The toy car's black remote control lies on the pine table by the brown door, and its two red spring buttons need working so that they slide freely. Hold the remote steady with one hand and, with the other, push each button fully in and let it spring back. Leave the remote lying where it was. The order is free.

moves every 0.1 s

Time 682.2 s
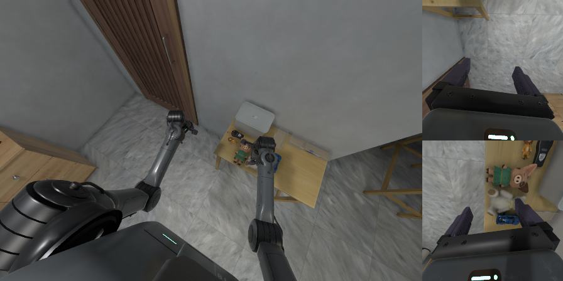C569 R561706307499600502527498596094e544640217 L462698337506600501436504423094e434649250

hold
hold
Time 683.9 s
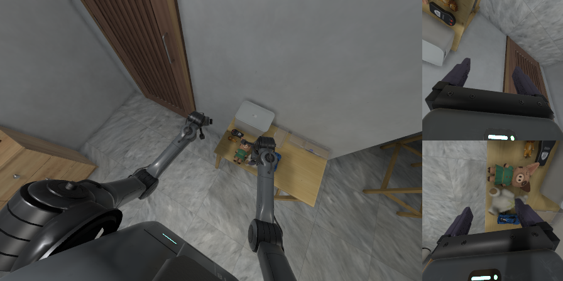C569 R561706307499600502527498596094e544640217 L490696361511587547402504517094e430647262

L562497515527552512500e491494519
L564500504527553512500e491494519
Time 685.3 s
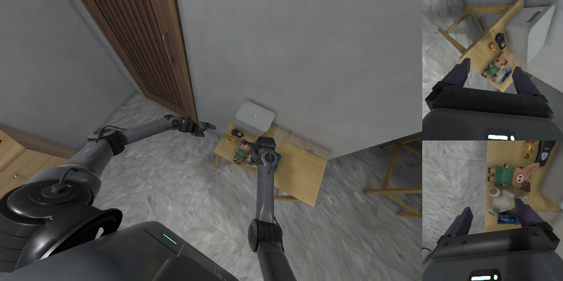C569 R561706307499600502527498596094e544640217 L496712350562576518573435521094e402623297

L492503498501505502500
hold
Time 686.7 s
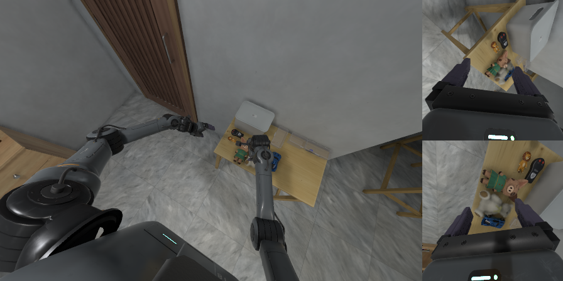C569 R558707314504599510494490599094e546639219 L495713350562577516574436519094e401622297

R489501519506474494500e501497505 L499500500
R488501521506471493500e503497506
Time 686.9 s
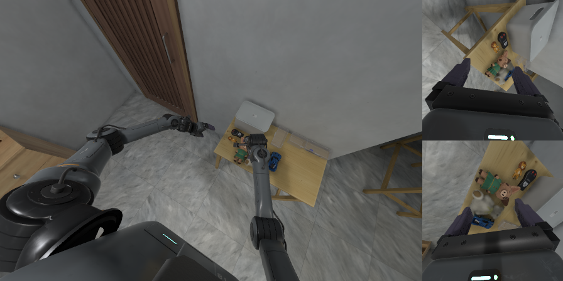C569 R555707318506599516474486596094e546638221 L495713350562577516574436519094e401622297

R486501521506469491500e503496506
R484501521506467490500e503496506
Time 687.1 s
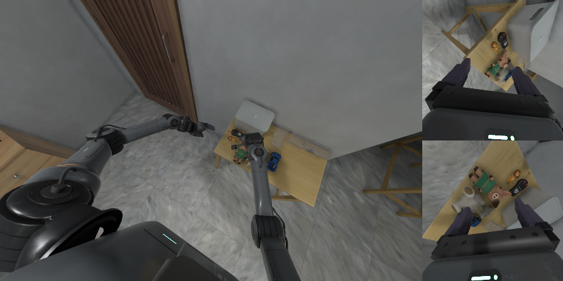C569 R552707323508597522451485586094e546637222 L495713350562577516574436519094e401622297

R484502521506465489500e503495506
R484502521506462488500e503495507
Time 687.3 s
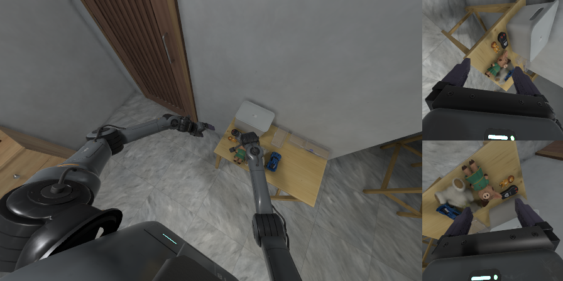C569 R549707328509596528429487569094e547636224 L495713350562577516574436519094e401622297

R482502521507460487500e504495507
R481503519507459485500e504495507
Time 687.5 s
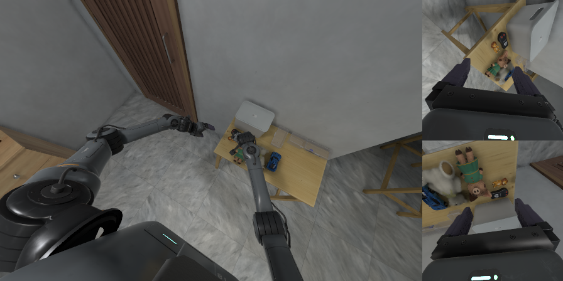C569 R545708333509593536410492544094e548635225 L495713350562577516574436519094e401622297

R481504517506458483500e504495507
R481505516506457482500e504494508
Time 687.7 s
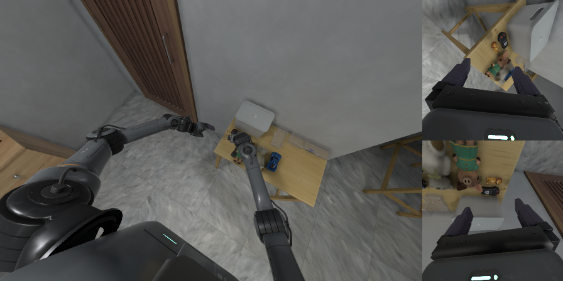C569 R540709336508590543401503513094e549634227 L495713350562577516574436519094e401622297

R482506515506456481500e504494508
R483506512506455480500e504494508
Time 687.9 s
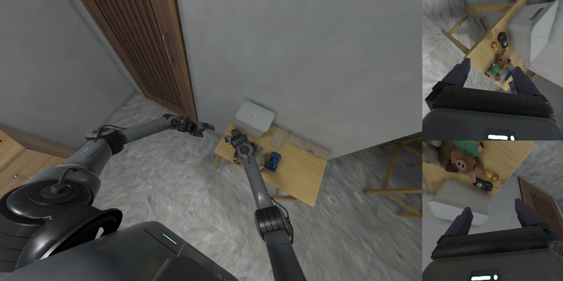C569 R536710340506587549404518480094e550632229 L495713350562577516574436519094e401622297

R484507509506455478500e504494507
R487508507507455477500e505493507
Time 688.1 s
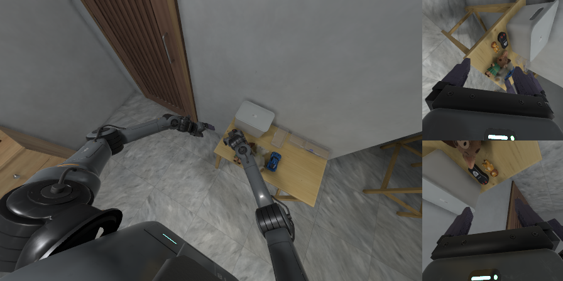C569 R533712342502584554420534450094e551631231 L495713350562577516574436519094e401622297

R488510505507455477500e505493507
R491510503507455476500e505493508
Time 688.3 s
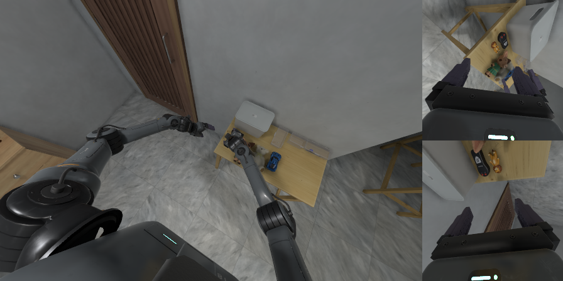C569 R530714343497581559449549430094e552629232 L495713350562577516574436519094e401622297

R494510500507456475500e505493507
R497510498507457475500e505493507
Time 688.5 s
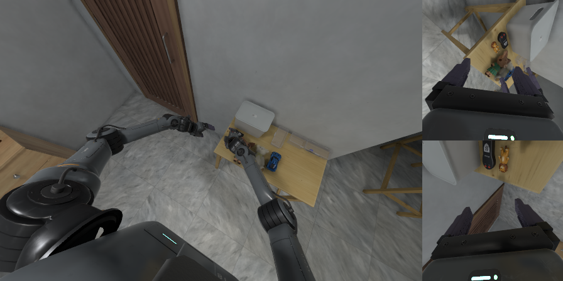C569 R529716343492579561485560421094e553628234 L495713350562577516574436519094e401622297

R500510497507457475500e505493507
R504510495507458476500e506493507
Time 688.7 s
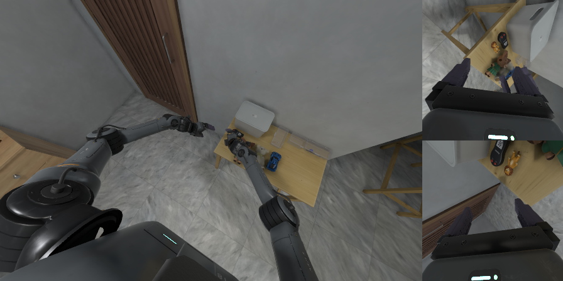C569 R528718343487577562523563426094e554626236 L495713350562577516574436519094e401622297

R507509494508459476500e506493506
R510509493508460477500e505493506
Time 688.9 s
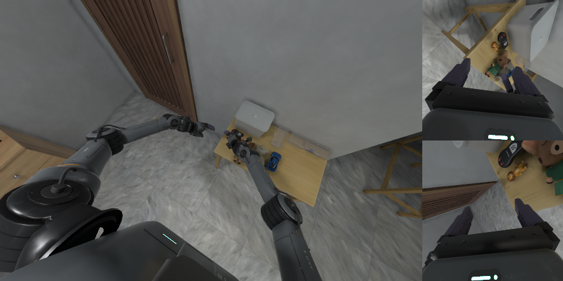C569 R530720341482577562555560442094e555625237 L495713350562577516574436519094e401622297

R512508493508462478500e505493506
R515506493508463478500e505493506
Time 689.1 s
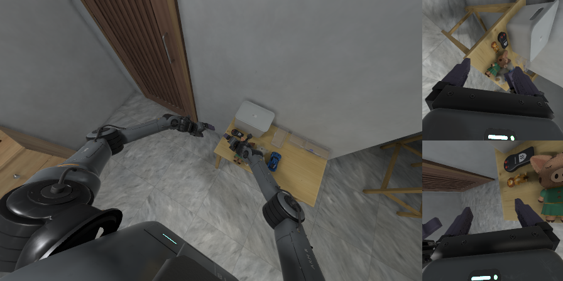C569 R533722340477576560579551465094e556623238 L495713350562577516574436519094e401622297

R517505492508464479500e505493505
R518503492507466481500e504493505
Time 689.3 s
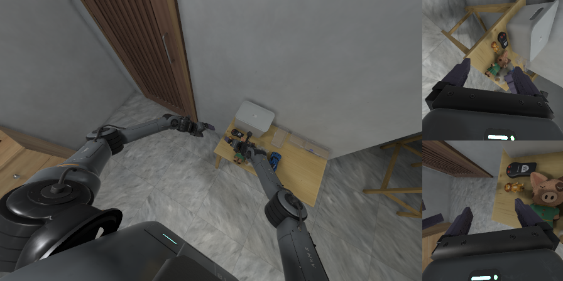C569 R536723338473577558592538492094e557621239 L495713350562577516574436519094e401622297

R519502492507468482500e504493505
R520501492507469483500e504493504
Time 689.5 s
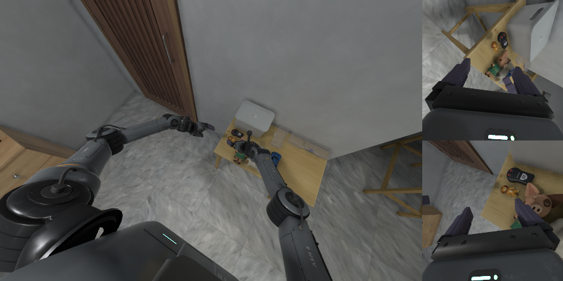C569 R541724336470578555595525517094e558620240 L495713350562577516574436519094e401622297

R521500492507471485500e504494504
R521498493506473486500e504495503
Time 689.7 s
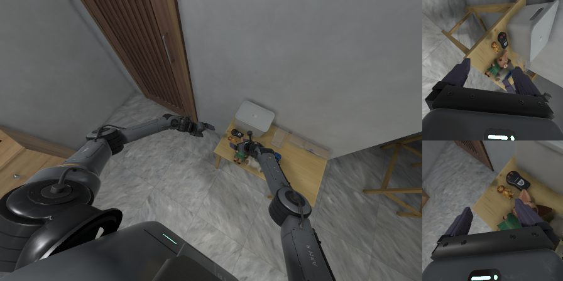C569 R545724334467579552591512539094e559619241 L495713350562577516574436519094e401622297

R520497494506475487500e504495503
R519497495506478488500e504495503
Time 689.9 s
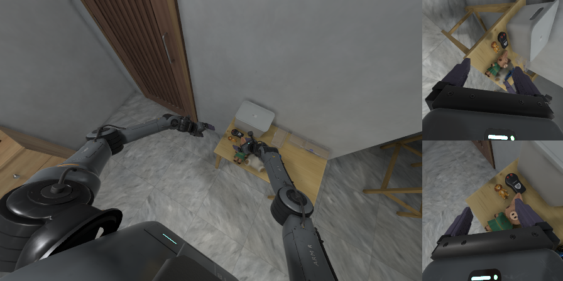C569 R550723333465580549582501557094e560617242 L495713350562577516574436519094e401622297

R518497494505480490500e503495502
R516496495504482491500e502496503
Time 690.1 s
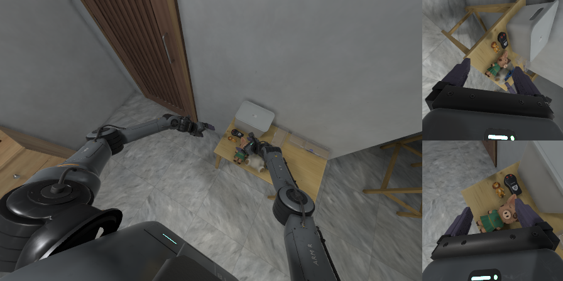C569 R554723332464581547572492569094e561617242 L495713350562577516574436519094e401622297

R515495496503484492500
R512496497503487494500
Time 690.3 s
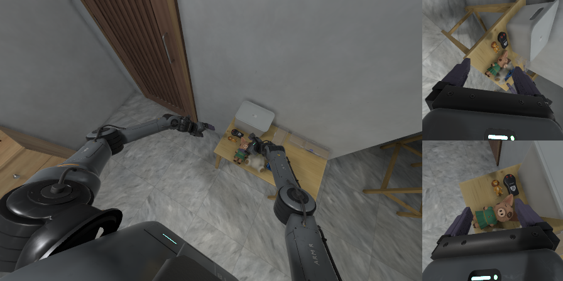C569 R557721331464582544562486577094e561616243 L495713350562577516574436519094e401622297

R511497497503489495500
R508497497502491496500e500498501
